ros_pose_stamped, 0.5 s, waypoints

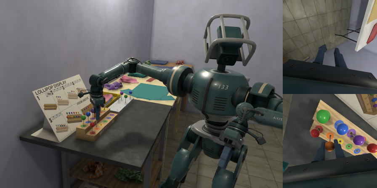R 417 -500 115, 0 0 -100, -35 -94 0, 25. L 410 217 181, 57 0 -82, 82 1 57, 28. Base. Camera 1122 424 659, -72 -62 -33, -67 74 7
right_pose: {position: {x: 0.4166, y: -0.4998, z: 0.1148}, orientation: {x: -0.984, y: 0.180, z: 0.003, w: 0.002}}
right_gripper: {position: 0.0252}
left_pose: {position: {x: 0.4095, y: 0.2167, z: 0.1814}, orientation: {x: 0.672, y: 0.677, z: 0.211, w: 0.214}}
left_gripper: {position: 0.0281}
base: {forward: 0.0000, left: 0.0000, turn_left: 0.000}

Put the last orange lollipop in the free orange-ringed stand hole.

right_pose: {position: {x: 0.4161, y: -0.4997, z: 0.1013}, orientation: {x: -0.984, y: 0.180, z: 0.002, w: 0.002}}
right_gripper: {position: 0.0203}
left_pose: {position: {x: 0.4094, y: 0.2167, z: 0.1817}, orientation: {x: 0.672, y: 0.677, z: 0.211, w: 0.213}}
